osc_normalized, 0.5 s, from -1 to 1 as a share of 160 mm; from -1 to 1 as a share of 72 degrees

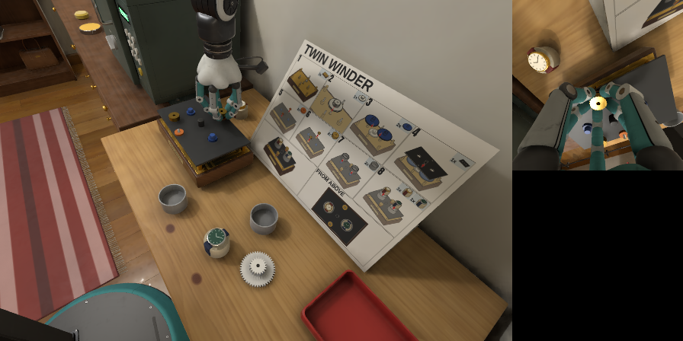R 583 283 99, 0 0 -100, -97 -25 0, 23, tips 0 -19 146, 19 -7 148, 13 16 147, -12 16 147, -18 -5 147. Camera 396 -240 505, 33 57 -76, 89 -45 5

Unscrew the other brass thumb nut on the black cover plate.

[0.008, -0.002, -0.002, 0.002, -0.006, -0.166, 0.61, 0.000, -0.018, 0.002, 0.027, -0.010, -0.005, 0.015, 0.020, 0.005, -0.017, 0.020, 0.001, -0.022, -0.006, 0.004]
